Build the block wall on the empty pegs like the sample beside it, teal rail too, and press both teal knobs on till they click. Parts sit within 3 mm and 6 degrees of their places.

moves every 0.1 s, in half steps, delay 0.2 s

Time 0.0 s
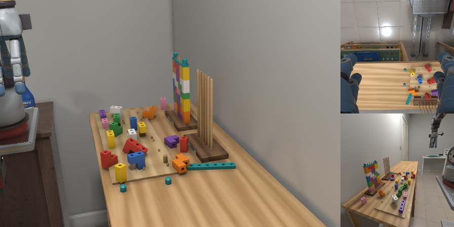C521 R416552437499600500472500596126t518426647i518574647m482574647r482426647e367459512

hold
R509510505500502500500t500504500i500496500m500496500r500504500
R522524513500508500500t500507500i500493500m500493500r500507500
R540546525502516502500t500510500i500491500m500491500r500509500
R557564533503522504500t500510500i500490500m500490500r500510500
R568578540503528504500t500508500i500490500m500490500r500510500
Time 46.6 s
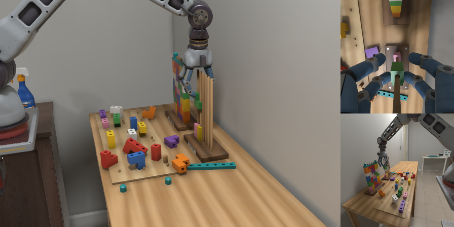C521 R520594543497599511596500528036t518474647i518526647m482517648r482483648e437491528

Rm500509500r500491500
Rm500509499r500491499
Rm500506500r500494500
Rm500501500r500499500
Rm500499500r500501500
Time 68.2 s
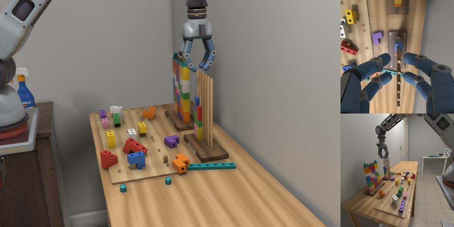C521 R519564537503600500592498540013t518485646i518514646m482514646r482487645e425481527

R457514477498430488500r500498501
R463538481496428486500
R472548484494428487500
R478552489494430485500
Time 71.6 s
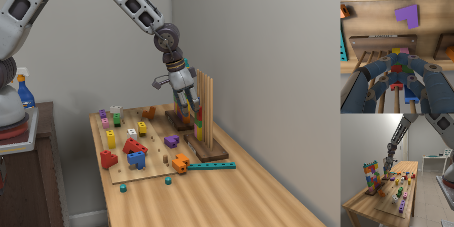C521 R513606532526596508473500596000t518495647i518507647m482507646r482495647e427482524

R477490493
R485492496
Ri500496498
hold
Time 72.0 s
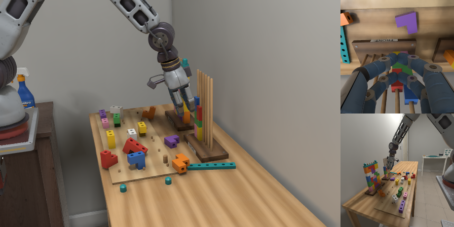C521 R508605530526596508473500596000t518494646i518507647m482507646r482494647e424479523

Rt500503499
R499500504500498500500i500496498m500496498r500504498
R484502516498494500500t500496499i500503499m500503499r500497499
R466506533494488501500t500484500i500515500m500515500r500484500
R443510556490478501500t500478501i500522501m500522501r500477501
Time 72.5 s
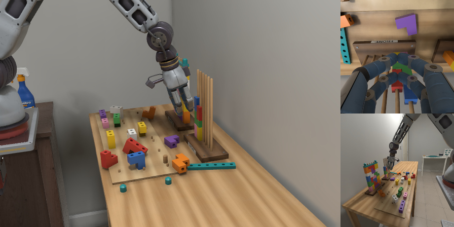C521 R507605531526596508471500596000t518494646i518508646m482508646r482494646e423479524

R425512572488470504500t500481501i500520501m500519501r500479501
R414514582486462504500t500490500i500511500r500488500
R414514582484458504500
R416514584485456506500
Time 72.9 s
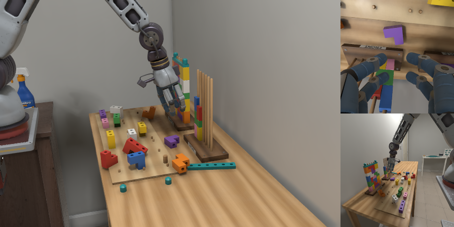C521 R494607544524597505453507588042t518471647i518529647m482528647r482471647e417475531

R416512582485454506500r500500499
R414514582485450508500t500501500i500499500m500499500r500501500
R414514582483448508500
R416514584485448510500
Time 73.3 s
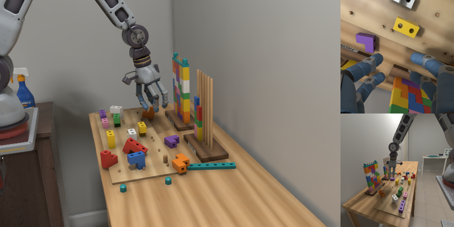C521 R476610560519598501427514568044t518470647i518530647m482530647r482470646e411473540

R416514584485448510500
R416514582487448512500
R414514582487448512500
R414514582489450511500
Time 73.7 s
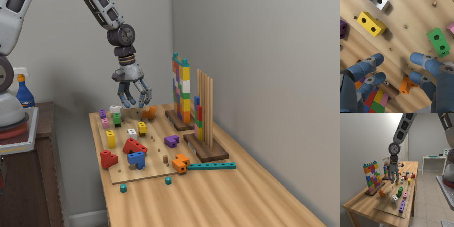C521 R459613577513599496408514536042t518471647i518529647m482529647r482471647e406473550

R414514584489450511500
R414514582491452511500
R414514582491456511500
R414514582493460511500
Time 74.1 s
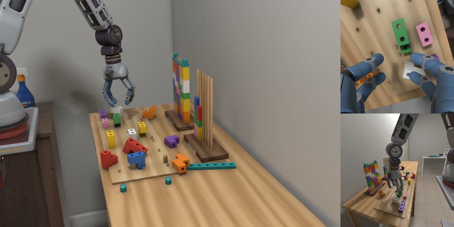C521 R442615593508599492400508501042t518471647i518529647m482529647r482471647e400474561

R420514579493464511500
R434510563497472508500
R451508545499482506500
R475502523
